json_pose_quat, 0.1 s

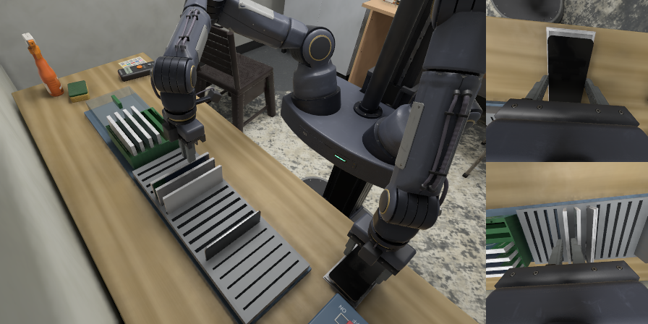R 546 -162 927, 0 0 -100, 1 100 0, 16. L 388 289 834, 0 0 -100, 1 100 0, 72. Base. Camera 777 316 1449, -45 -52 -73, -77 64 2
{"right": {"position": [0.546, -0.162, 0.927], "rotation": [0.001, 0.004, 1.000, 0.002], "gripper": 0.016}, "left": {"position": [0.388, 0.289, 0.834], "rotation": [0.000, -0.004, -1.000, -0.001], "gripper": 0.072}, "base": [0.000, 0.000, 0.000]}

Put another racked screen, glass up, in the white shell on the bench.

{"right": {"position": [0.546, -0.161, 0.924]}, "left": {"position": [0.387, 0.288, 0.833], "gripper": 0.066}}
